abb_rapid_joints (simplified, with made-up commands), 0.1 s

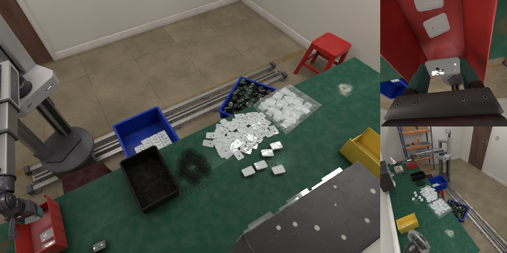R joints 41 167 195 0 -90 0, 626 -498 871, 0 0 -100, -66 -75 0, 63. Torso joints 584. Base. Camera 1395 -438 1917, -26 51 -82, 91 42 -3
MoveAbsJ [40.8,166.7,195.1,-0.1,-90.1,0.4], v10, fine, tool0;
g_MoveTo 63.3;
Set_torso [584.3];
Set_base [0.0,0.0,0.0];

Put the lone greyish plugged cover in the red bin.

g_MoveTo 60.6;
Set_torso [556.6];
